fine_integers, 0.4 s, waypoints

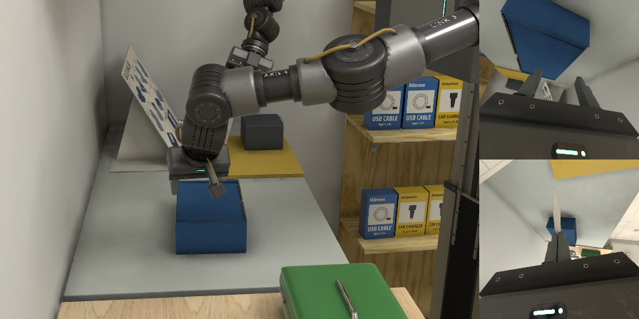R 396 -349 1091, 46 41 -79, -88 30 -36, 0. L 619 -11 1014, -9 -64 -77, 99 -15 0, 64. Camera 987 1192 1515, -34 -88 -33, -93 36 1
39640,-34906,109122,-15527,19347,453,22,61913,-1070,101361,19625,16925,-7116,6434

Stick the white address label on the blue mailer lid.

48446,-21824,108088,-15573,18901,-438,14,61925,-1036,101349,19622,16921,-7129,6434
